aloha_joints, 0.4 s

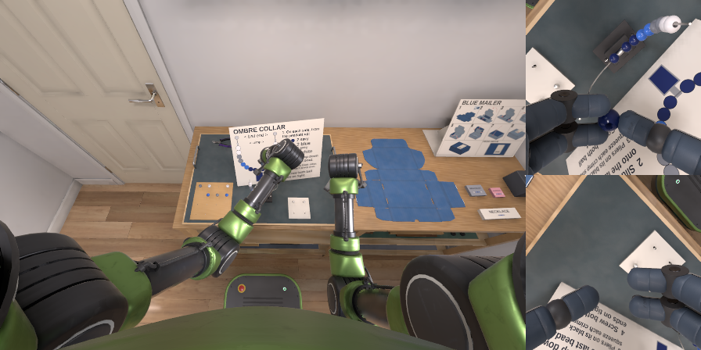R joints 1 -3 117 -25 -83 -143, 480 -274 1028, -1 0 -100, -74 67 0, 20, tips 0 -19 129, 12 18 131, -12 18 131. L joints -36 19 87 -40 -94 -109, 536 -24 1010, 0 1 -100, 75 67 1, 5, tips 0 12 128, 12 -11 130, -12 -10 130. Torso joints 780. Base. Camera 100 -1 1769, 50 1 -87, 1 -100 0
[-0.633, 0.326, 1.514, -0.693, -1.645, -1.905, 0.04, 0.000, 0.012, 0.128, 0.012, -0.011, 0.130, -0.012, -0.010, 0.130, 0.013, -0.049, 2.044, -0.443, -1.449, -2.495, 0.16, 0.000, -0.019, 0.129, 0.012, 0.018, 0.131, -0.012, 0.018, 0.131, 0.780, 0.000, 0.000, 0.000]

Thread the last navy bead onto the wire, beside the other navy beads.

[-0.701, 0.374, 1.418, -0.697, -1.649, -1.822, 0.00, 0.000, 0.009, 0.126, 0.012, -0.007, 0.128, -0.012, -0.009, 0.128, 0.013, -0.049, 2.045, -0.442, -1.449, -2.495, 0.16, 0.000, -0.019, 0.129, 0.012, 0.018, 0.131, -0.012, 0.018, 0.131, 0.780, 0.000, 0.000, 0.000]
